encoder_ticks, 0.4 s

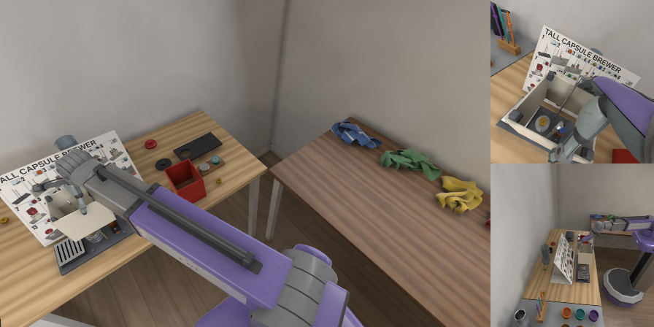R joints -27 93 118 0 -58 27, 669 350 243, -12 25 -96, 99 10 -9, 93, tips 15 -22 117, 21 109 115, 5 107 121, -12 115 114, -28 113 90. Torso joints 717. Base. Camera 22 130 894, 55 -36 -75, -55 -84 0
1739,3101,118,2051,1389,2360,93,15,-22,117,21,109,115,5,107,121,-12,115,114,-28,113,90,717,0,0,2048

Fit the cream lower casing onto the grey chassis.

1740,3025,119,2051,1466,2359,93,8,2,123,22,95,119,5,92,123,-12,110,116,-27,108,94,717,0,0,2048
